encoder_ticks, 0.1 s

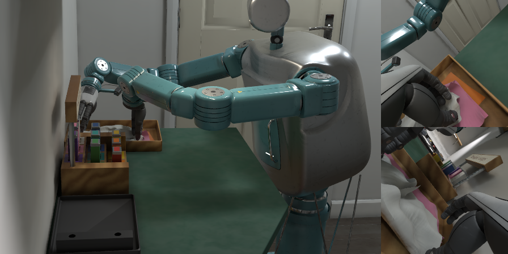R joints 80 31 -44 66 94 -63 -61, 710 -159 833, 30 25 -92, 25 91 33, 62, tips 15 8 125, 21 85 125, 4 85 125. L joints 104 8 -84 71 110 -64 -43, 548 -85 832, 0 -3 -100, 19 98 -3, 22, tips 15 -28 124, 21 -65 125, 4 -65 126. Torso joints 133. Base. Camera 883 1522 1416, -28 -90 -32, -96 29 4
2957,2403,1551,2803,3120,1333,1352,62,15,8,125,21,85,125,4,85,125,3227,2139,1091,2858,3297,1321,1556,22,15,-28,124,21,-65,125,4,-65,126,133,0,0,2048

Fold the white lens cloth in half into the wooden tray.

2956,2403,1552,2802,3121,1333,1350,63,15,7,124,21,85,125,4,85,125,3223,2121,1092,2827,3303,1296,1515,22,15,-28,124,21,-66,125,4,-65,126,133,0,0,2048
